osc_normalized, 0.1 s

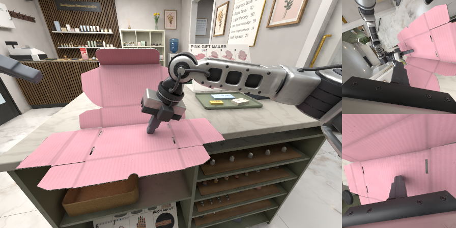R 474 -25 898, 21 40 -89, 11 -92 -39, 0. L 417 181 1079, -4 -88 -47, 66 32 -68, 0. Base. Head -12 27. Camera 129 -18 1121, 87 -18 -45, -20 -98 0

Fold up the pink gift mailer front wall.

[0.000, 0.000, 0.000, 0.000, 0.000, 0.000, 0.99, -0.078, -0.035, -0.053, 0.124, -0.124, -0.086, 1.00, 0.000, 0.000, 0.000, 0.000, 0.000]
